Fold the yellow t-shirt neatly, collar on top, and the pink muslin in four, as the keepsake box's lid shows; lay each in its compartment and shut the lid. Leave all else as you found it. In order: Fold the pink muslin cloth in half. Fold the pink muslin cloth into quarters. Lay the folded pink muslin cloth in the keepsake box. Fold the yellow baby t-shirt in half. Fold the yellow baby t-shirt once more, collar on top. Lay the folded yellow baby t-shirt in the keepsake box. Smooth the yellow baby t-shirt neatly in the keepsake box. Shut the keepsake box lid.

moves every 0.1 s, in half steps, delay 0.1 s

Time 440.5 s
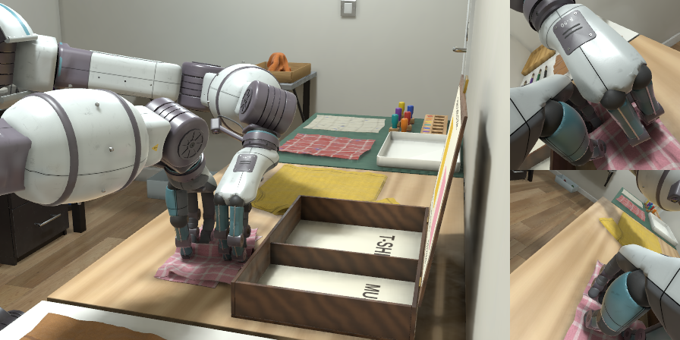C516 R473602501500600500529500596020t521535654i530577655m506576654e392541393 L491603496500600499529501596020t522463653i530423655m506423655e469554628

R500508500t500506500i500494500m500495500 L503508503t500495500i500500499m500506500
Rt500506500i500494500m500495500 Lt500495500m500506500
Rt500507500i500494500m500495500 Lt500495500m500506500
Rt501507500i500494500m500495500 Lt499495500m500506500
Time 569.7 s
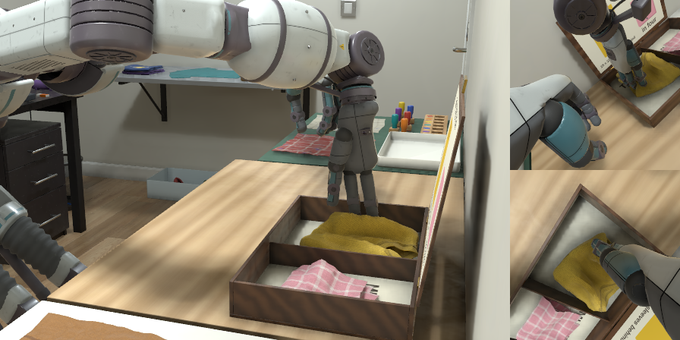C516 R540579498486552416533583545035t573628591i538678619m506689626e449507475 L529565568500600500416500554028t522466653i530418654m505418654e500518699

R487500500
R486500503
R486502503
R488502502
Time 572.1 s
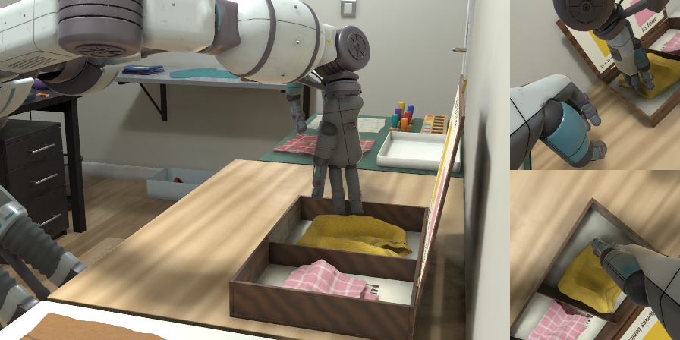C516 R534577500485553417532582547035t573628591i538678619m507690625e446505472 L529565568500600500416500554028t522466653i530418654m505418654e500518699

R505480513506498500500m499500500
R503478508506500500500
R501476502505500502500
R498474501
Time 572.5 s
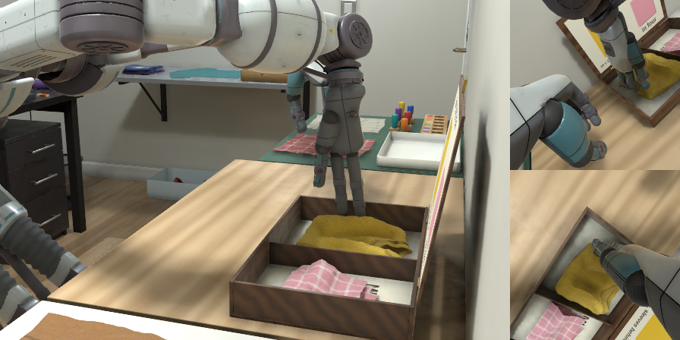C516 R535573503486557419532580550035t573628591i538678619m506690626e446504473 L529565568500600500416500554028t522466653i530418654m505418654e500518699

R496472501503500501500
R496470501504500500500
R494472502e493484498
R494474502503500503500e494484500
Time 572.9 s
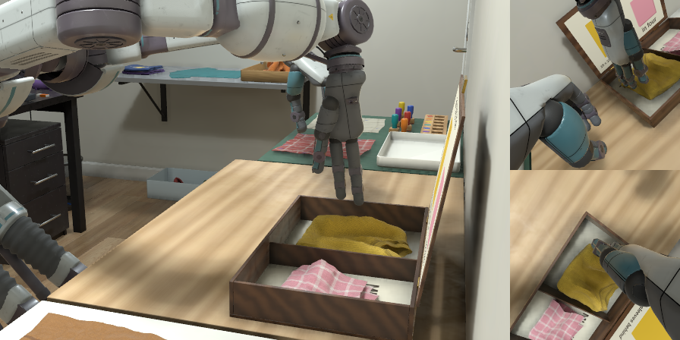C516 R534567503485559420530579553035t573628591i538678619m506690626e445502472 L529565568500600500416500554028t522466653i530418654m505418654e500518699

R494478502504500500500e495490498
R494484500504500500500e492492495
R493488498504500500500
R492488496 L500500500
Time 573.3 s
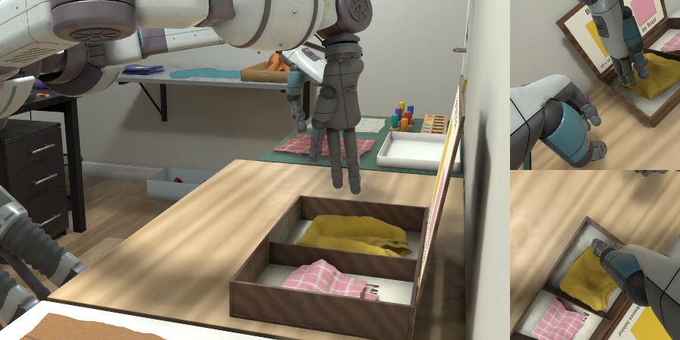C516 R533563504485561422530578555035t573628591i538678619m506690626e444500472 L529565568500600500416500554028t522466653i530418654m505418654e500518699

R490488495504500499500
R486490492
R485490488504500500500
R484492487504498500500
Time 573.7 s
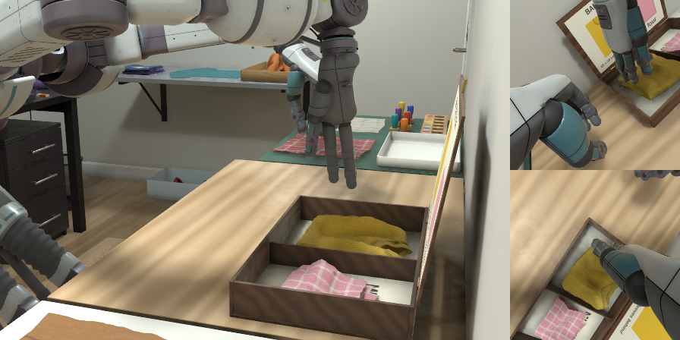C516 R530561502486563423530577557035t573628591i538678619m506690626e441499469 L529565568500600500416500554028t522466653i530418654m505418654e500518699

R483494483
R480494482504500500500
R480494480
R477494479504500499500
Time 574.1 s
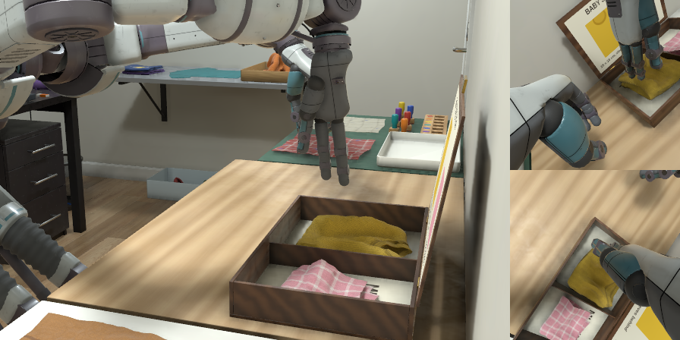C516 R526559499486565425529575560035t573628591i538678619m506690626e435499464 L529565568500600500416500554028t522466653i530418654m505418654e500518699

R477494477504500499500
R476494475504500500500
R478498476e476498481
R479500478503500501500e477496483
